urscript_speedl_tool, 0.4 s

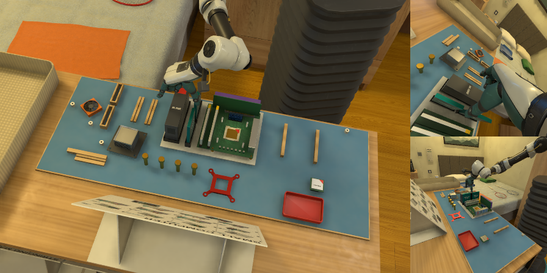R -33 978 783, -1 100 -2, -98 -1 21, 70, tips 15 -13 123, 15 101 125, 6 44 75, -10 40 66, -21 39 60. Base. Camera 1113, 4 83 55, 100 -5 0

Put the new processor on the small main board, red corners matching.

speedl(in_tool([0.026, -0.086, -0.037, 0.01, 0.00, -0.31]), a=5)
rq_move(131)
set_thumb([0.000, 0.046, 0.004])
set_index([0.000, -0.037, 0.004])
set_middle([0.000, 0.000, 0.000])
set_ring([0.000, 0.000, 0.000])
set_little([0.000, 0.000, 0.000])
set_base([0.000, 0.000, 0.000])
